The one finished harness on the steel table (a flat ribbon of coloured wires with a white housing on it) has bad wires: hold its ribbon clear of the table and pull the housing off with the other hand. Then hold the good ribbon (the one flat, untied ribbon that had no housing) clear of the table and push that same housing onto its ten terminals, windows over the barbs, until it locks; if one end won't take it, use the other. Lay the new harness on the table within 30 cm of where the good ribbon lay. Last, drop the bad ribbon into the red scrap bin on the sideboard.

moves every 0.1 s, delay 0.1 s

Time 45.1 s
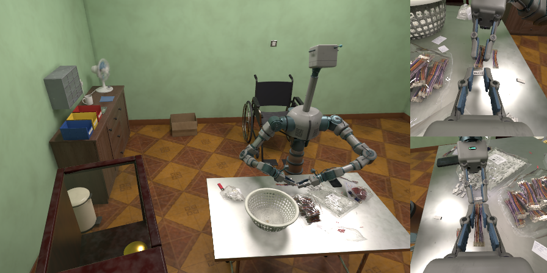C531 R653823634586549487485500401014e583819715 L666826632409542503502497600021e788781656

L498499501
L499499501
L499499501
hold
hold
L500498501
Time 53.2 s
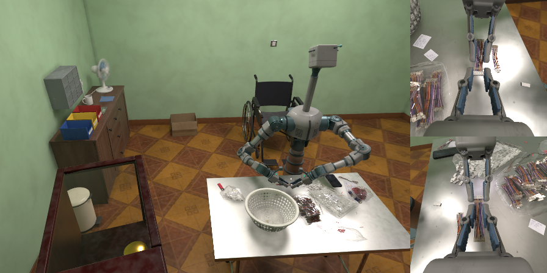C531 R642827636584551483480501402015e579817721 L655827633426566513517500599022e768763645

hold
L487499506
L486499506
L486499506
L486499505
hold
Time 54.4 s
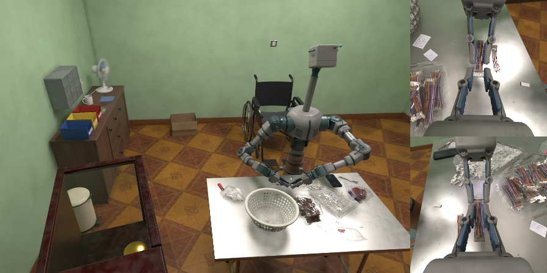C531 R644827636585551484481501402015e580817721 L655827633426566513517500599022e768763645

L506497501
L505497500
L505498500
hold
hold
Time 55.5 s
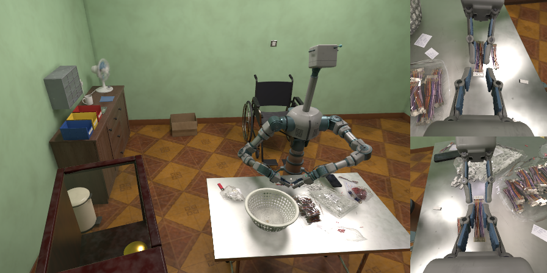C531 R645827636586549484481501402015e580818720 L657826633425565513517500599033e771764645

hold
hold
R501498501500500501507 L508496500
R501499501 L517492498
R506501500500499504500 L527484497
R511504499501499509500 L532476496
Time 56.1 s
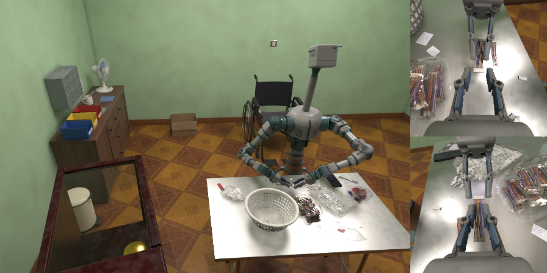C531 R645827636585550484481501402015e580818720 L660825632425565513517500599033e774764646

R515507497502498513500 L529467496
R517509497502498515500 L522463498
R513509498501498512500 L514469499e511483504
R508508499500499508500 L508479499
R504508500500500504500 L503489501
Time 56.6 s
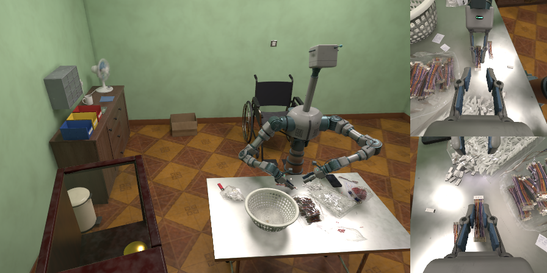C531 R652831634574566488484500401015e581816710 L673811630425565513517500599033e787755650

R502509501500500502515
R501505501
R501501501500500500500
R501499501
hold
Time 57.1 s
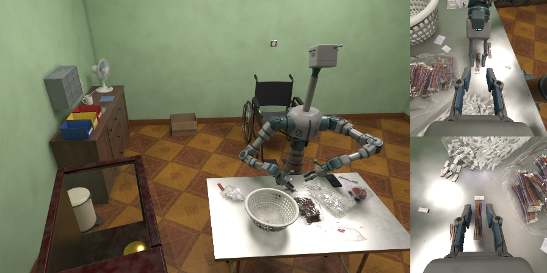C531 R654835634571570489485500401030e582817710 L674807630425565513517500599033e788754651

hold
R501491501
R500484502500500499500
R496480511500499496500e495498507
R492481523499499493500e491499522
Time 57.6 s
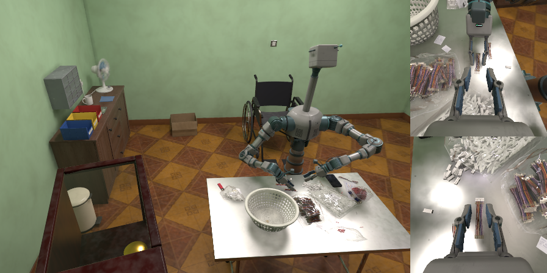C531 R653831634572569489485500401030e581816709 L674807630425565513517500599033e788754651

R489491531498499490500
R488502532499499489500
R491509523499499492500
R497510510
R500506503
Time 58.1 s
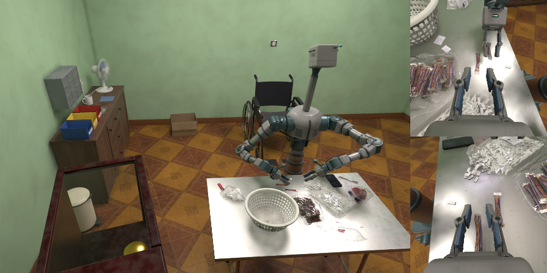C531 R648831648581557488486500401030e577815727 L674807630425565513517500599033e788754651

hold
R501499501
hold
R501499501
R502501501
R503503502500499500500
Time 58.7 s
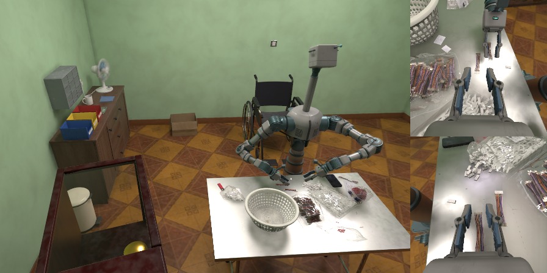C531 R648832648581557489486500401030e577816728 L674807630425565513517500599033e788754651

R503504502
R502504501
R502504501500499501500
R502503501
R501502501
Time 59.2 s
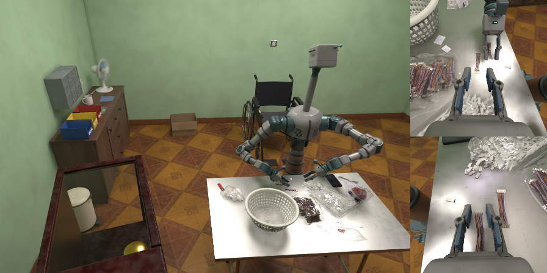C531 R649835648581557490488500401030e578816728 L674807630425565513517500599033e788754651

R500502501500500500500
R500503501
R501498501
hold
hold
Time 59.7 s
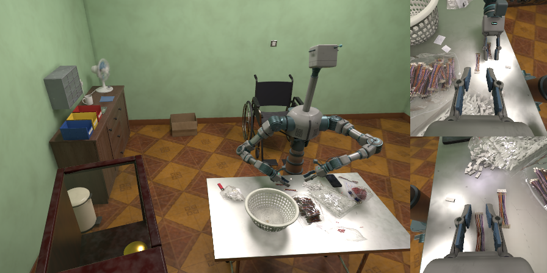C531 R649835648581557490488500401030e578816728 L674807630425565513517500599033e788754651

hold
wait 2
R500500501
R500500501500500500483
hold
hold
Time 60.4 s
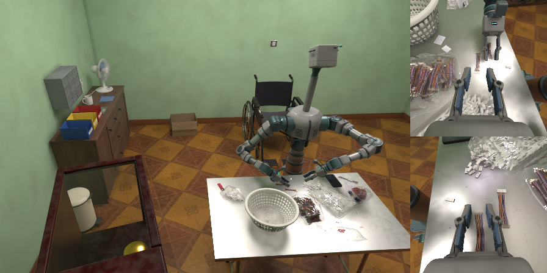C531 R649835648581557490488500401030e578816728 L674807630425565513517500599033e788754651

R501501501
hold
hold
R501492501 L507495501500498500500
R501482501 L514491501500496501500
R501467500 L524486502500494502500
